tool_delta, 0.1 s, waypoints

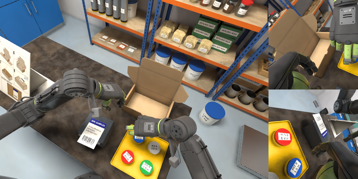R 78 613 227, 1 94 33, -100 0 4, 83, tips 15 -3 124, 23 93 125, 6 96 125, -10 40 66, -22 39 60. L -42 538 302, 0 100 0, -86 0 -50, 32, tips 15 -24 125, 24 -70 125, 7 -71 125, -10 -40 67, -21 -40 60. Base. Camera 702, 6 81 59, 100 -7 0

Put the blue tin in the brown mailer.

R511506524497499492491t500509501i500495500m500495500r500500499l501501499 L499500501500500500499t500500500i500500500r500500500l500500500 B500500500
